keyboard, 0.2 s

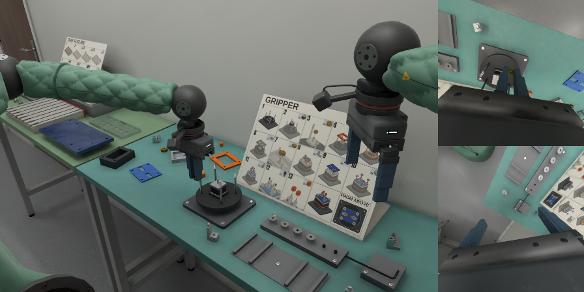R 236 335 516, -1 100 0, -3 0 100, 110. L -90 507 813, 0 100 0, -76 0 65, 12. Camera 1487, -2 46 89, 100 5 0

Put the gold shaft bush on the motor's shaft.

L> d30 r16 w16 i1 e1 x12
